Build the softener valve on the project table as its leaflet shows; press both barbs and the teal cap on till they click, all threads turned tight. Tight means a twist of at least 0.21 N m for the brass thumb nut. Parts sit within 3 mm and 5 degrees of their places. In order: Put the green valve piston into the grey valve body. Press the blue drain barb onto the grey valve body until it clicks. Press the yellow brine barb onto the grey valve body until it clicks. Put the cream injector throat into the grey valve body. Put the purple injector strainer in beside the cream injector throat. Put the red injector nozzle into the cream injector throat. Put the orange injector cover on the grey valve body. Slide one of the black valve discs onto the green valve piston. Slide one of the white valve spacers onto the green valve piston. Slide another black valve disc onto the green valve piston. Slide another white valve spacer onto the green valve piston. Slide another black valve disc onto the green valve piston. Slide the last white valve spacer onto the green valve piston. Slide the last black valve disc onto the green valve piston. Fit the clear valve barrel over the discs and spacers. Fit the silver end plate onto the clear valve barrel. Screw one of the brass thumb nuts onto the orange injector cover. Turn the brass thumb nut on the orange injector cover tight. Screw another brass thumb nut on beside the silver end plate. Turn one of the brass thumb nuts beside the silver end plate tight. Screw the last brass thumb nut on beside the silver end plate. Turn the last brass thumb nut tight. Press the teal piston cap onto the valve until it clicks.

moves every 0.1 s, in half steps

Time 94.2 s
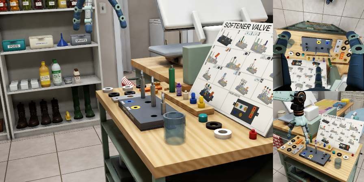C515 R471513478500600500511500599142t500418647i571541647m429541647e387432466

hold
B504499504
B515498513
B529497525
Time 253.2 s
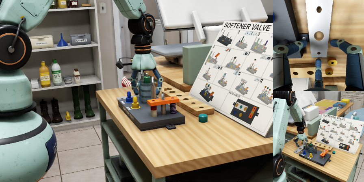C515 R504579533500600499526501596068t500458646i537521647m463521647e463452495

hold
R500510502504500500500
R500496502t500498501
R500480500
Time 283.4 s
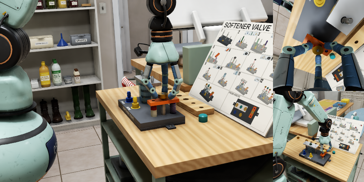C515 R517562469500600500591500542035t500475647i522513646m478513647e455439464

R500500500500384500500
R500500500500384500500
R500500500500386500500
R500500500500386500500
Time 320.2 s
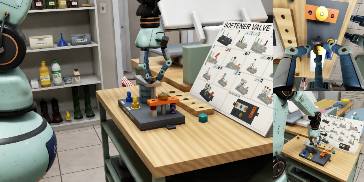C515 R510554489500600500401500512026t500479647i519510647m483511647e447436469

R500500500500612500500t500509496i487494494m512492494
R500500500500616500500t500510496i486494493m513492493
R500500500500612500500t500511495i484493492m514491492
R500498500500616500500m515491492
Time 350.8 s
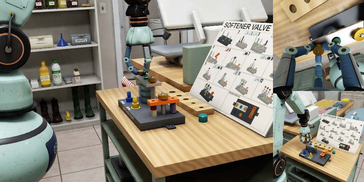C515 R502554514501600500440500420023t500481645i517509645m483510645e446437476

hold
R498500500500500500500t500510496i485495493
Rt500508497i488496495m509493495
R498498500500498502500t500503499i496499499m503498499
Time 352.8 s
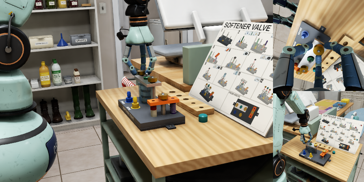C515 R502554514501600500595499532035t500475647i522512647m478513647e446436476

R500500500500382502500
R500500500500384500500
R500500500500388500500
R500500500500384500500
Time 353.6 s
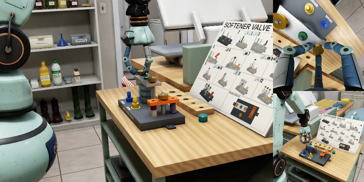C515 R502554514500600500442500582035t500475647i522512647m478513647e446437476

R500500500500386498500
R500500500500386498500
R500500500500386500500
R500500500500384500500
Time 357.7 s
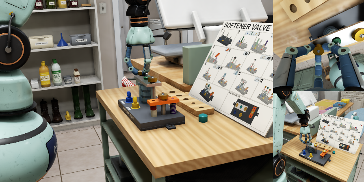C515 R502554514500600500439500421023t500481646i517509646m483509646e446437476

R498500500500504500500
hold
hold
R498498500500498500500t500508496i487496494m511492494
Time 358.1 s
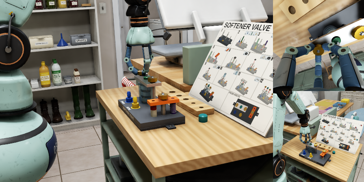C515 R502554514500600500437500422023t500481646i517509646m483509646e446437476

R498498500500496500500t500503499i495499498m504497498
R498500500500494500500t500499500i501501500m499501500
R498500502500484500500t500497500i503502500m497502500
R498500502500446500500t500496500i503502500m497502500
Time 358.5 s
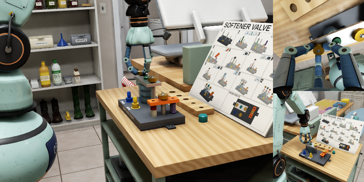C515 R502554514500600500442500419027t500478646i519510647m481510646e446437476

R500500500498406500500
R500500500500388500500t500499500i502501500m498501500
R500500500500388500500t500499500i502501500m499501500
R500500500500384500500m499501500
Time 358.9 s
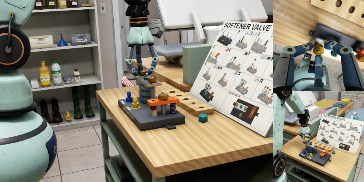C515 R502554514500600500526500403033t500475646i521512646m478512646e446437476

R500500500500386500500t500499500
R500500500500384500500
R500500500500384500500
R500500500500384500500
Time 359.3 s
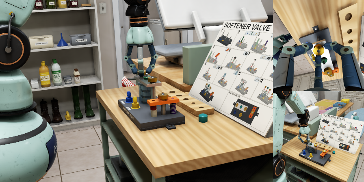C515 R502554514500600500591500458034t500475646i522512646m478512646e446437476

R500500500500384500500
R502500500500386500500
R502500500498384500500
R500500500498384500500
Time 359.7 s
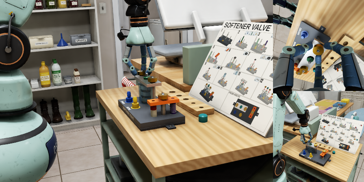C515 R502554514501600500591500542034t500475646i522512646m478512646e446437476

R500500500500384500500
R500500500500386500500
R500500500500384500500
R500500500498384500500
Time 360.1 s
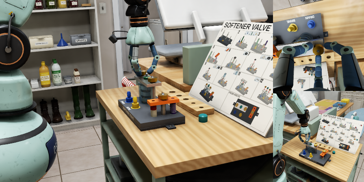C515 R502554514501600500528499596034t500475646i522512646m478512646e446437476

R500500500498384500500
R500500500500384500500
R500500500500384500500
R500500500500384500500
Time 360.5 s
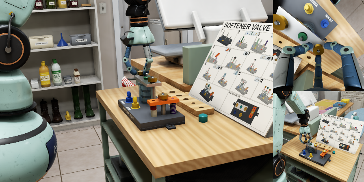C515 R502554514501600500445500583034t500475646i522512646m478512646e446437476

R500500500498384500500
R500500500498384500500
R500500500500386500500
R500500500500386500500
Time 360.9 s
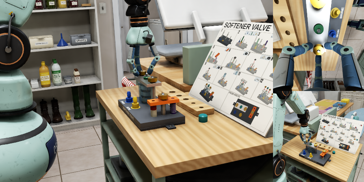C515 R502554514500600500401500510034t500475646i522512646m478512646e446437476

R500500500500394500500
R500500500500434500500
R500500500500474500500
hold
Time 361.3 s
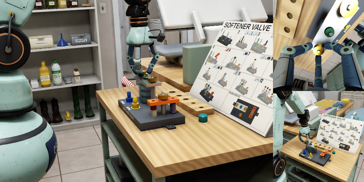C515 R502554514500600500405500470034t500475646i522512646m478512646e446437476

hold
R500500500500504500500t500504500i496498500m504498500
R500500500500506500500
R500500500500514500500t500504500i496498500m504498500
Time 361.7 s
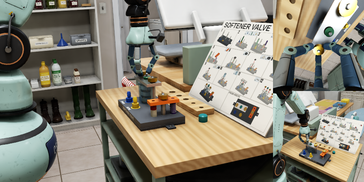C515 R502554514500600500404500472029t500478646i520511647m480511647e446437476

R500500500500528500500t500504500i496498500m504498500
R500500500500562500500t500501500i499499500m501500500
R498500500500596500500t500505498i493496497m507496497
R498500500500610500500t500510495i486494493m512492493
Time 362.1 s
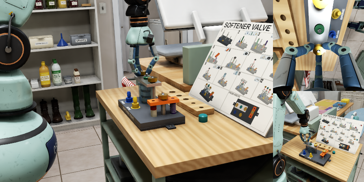C515 R502554514500600500404500527025t500479646i519508647m483511646e446437476

R500500500500612500500t500512494i482493491m515490491
R500500500500614500500i483494492
R500498500500614500500i483495492
R500498500500614500500m514490492
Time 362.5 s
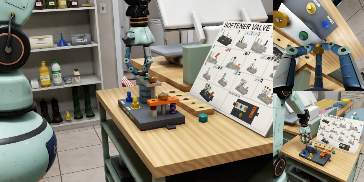C515 R502555514500600500456500590023t500481646i518508646m483510646e447437476

R500498500500616500500
R500498500500616500500
R500498500502614500500
R500498500500614500500
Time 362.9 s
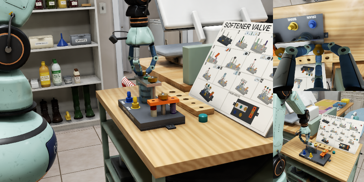C515 R502555514500600500531500595023t500481646i517508646m483510646e447437476

R500498500500612500500
R500498500500612500500
R500498500500614500500
R500498500500614500500i483496492m514490492
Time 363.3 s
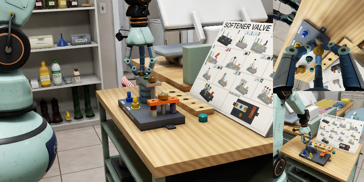C515 R502555514500600500595500531023t500481646i517509646m483510646e447437477

R500498500500614498500
R500498500500616498500
R500498498500616500500
R500500498502614500500
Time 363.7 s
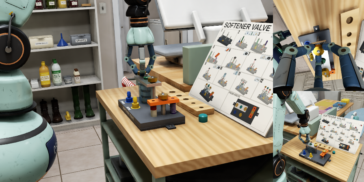C515 R502555514500600500585500447023t500481646i517509646m483510646e447437477

R500498498500612500500
R500498498500612500500
R498500500500614500500
R498498500500614500500
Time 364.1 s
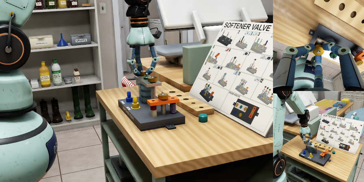C515 R502555514500600500515500401023t500481645i517509646m483510646e447437477

R498498500500614500500
R498498500500612500500
R498498500500606500500
R498498500500568500500
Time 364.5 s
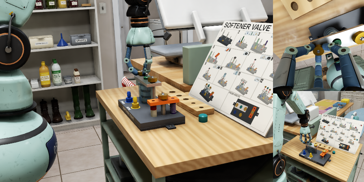C515 R502555514500600500441500419023t500481645i517509646m483510646e447437477

hold
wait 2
Rt500505498i491498496m508495496
R498498500500496500500t500501500i499500500m501500500
R498498500500494500500t500498500i502501500m498501500
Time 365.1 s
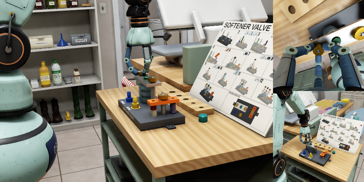C515 R502555514500600500438500422024t500480646i517510646m482510646e447437477

R498500500500484500500t500496500i503502500m497502500
R498500500500444500500
R500500500500404500500
R500500500500384500500i502501500m499501500
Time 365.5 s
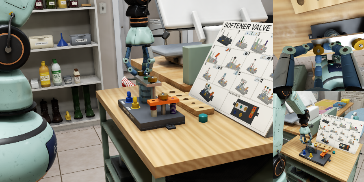C515 R502555514500600500474500403031t500476646i520511646m479512646e447437476

R500500500500382500500t500499500m499501500
R500500500500382500500m499501500
R500500500500384500500i501501500
R500500500500380500500t500499500
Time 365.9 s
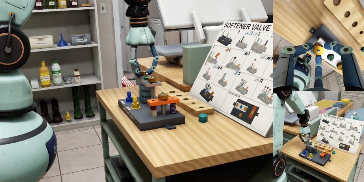C515 R502555514500600500559500419033t500475646i522512646m478513646e447437476

R500500500500380500500
R500500500500380500500
R500500500500380500500
R500500500500384500500
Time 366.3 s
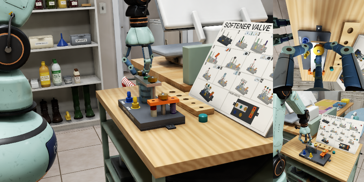C515 R502555514501600500600499496035t500475646i522513646m478513646e446437476

R500500500500384500500
R500500500498380500500
R500500500498380500500
R500500500500380500500
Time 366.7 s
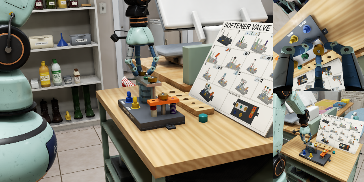C515 R502555514501600500565500576035t500475646i522513646m478513646e446437476

R502500500500382500500
R500500500500382500500m499500500
R500500500498380500500
R500500500498382500500
